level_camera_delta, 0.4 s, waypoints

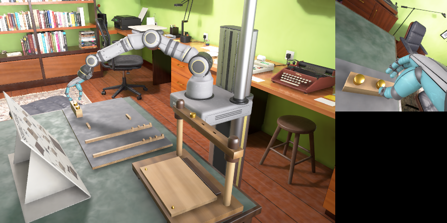R -474 528 1308, 1 99 -12, -100 0 -7, 32, tips 13 17 104, 20 62 105, 6 61 105. Base. Camera 620, 0 42 91, 100 0 0

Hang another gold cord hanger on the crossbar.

R501524500500500500486t500508500i499492500m500493500 B500500500
